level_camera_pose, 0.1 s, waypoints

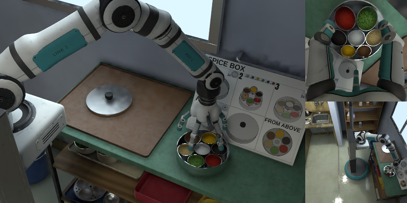R 182 996 994, 0 100 0, -61 0 79, 157, tips 0 -89 147, 84 -27 147, 50 69 148, -50 69 149, -81 -26 147. Base. Camera 1101, 0 65 76, 100 0 0
R546749499500600500439500579157t500500500i500500500m500500500r500500500l500500500 B500500500

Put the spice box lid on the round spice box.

R545749499500600500438500579158t500498500i501500500m502504499r497504498l496499499
